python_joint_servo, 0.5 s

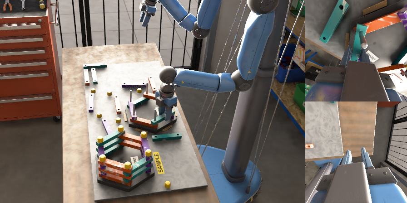R joints 35 3 127 0 -114 -45, 397 -438 1114, 24 -16 -96, 15 -97 20, 32. L joints -9 -5 106 0 -101 39, 401 166 944, 0 0 -100, 50 -87 0, 30. Torso joints 845. Base. Camera 743 1385 2020, -18 -76 -62, -98 19 4
right.servo_j([0.615, 0.060, 2.220, 0.006, -1.991, -0.788])
right.gripper.move(0.032)
left.servo_j([-0.152, -0.085, 1.844, 0.001, -1.759, 0.672])
left.gripper.move(0.030)
torso.move(0.845)
base.move(0.000, 0.000, 0.000)

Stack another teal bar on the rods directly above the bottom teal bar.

left.servo_j([-0.132, -0.080, 1.921, 0.001, -1.842, 0.618])
left.gripper.move(0.032)
